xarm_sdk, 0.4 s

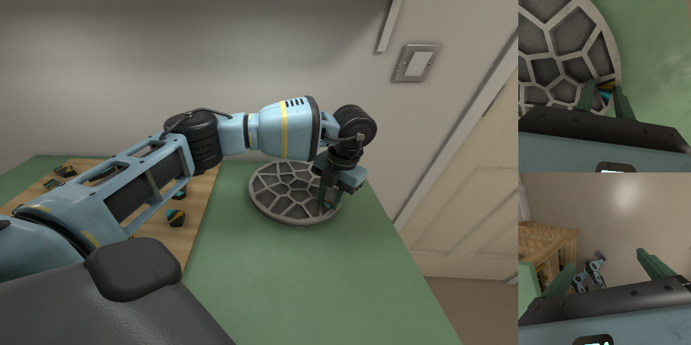R 307 -459 142, 0 0 -100, -50 -87 0, 110. L 607 153 39, 0 0 -100, -17 -99 -1, 33. Base. Head 40 38. Camera 206 56 419, 60 51 -61, 64 -77 0
right.set_servo_cartesian([306.6, -458.9, 142.0, -179.9, 0.3, -29.7])
right.set_gripper_position(850)
left.set_servo_cartesian([606.8, 152.6, 39.0, -179.7, -0.2, -9.7])
left.set_gripper_position(255)
base.move(0.0, 0.0, 0.0)
head.move(40.1, 37.9)

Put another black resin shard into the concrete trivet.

left.set_servo_cartesian([605.2, 154.7, 55.5, -179.7, -0.2, -9.7])
